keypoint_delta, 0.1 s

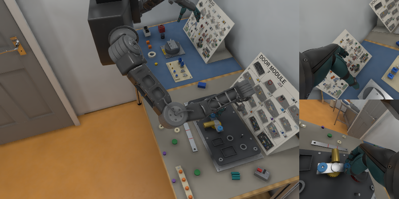R 245 1009 718, -1 100 -1, -96 -1 28, 18, tips 15 30 125, 25 63 126, 6 62 126, -10 40 66. L 172 843 1313, 0 100 0, -100 0 9, 96, tips 15 12 123, 21 -106 124, 4 -106 125, -13 -107 122. Base. Camera 1097, -6 77 64, 100 8 0

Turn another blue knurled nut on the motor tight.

R500501498482500498517500502t500509497i499493498m500496498r500500499 L500500499500500500500500500 B500500500
